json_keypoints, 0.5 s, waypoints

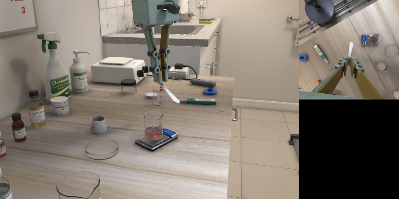R 862 127 152, -7 0 -100, 58 81 -5, 10. Camera 640 1021 404, 26 -90 -34, -96 -27 -1
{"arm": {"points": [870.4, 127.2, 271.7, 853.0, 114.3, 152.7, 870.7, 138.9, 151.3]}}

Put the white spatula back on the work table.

{"arm": {"points": [910.4, 60.9, 186.3, 861.1, 78.6, 77.9, 872.1, 95.8, 77.6]}}
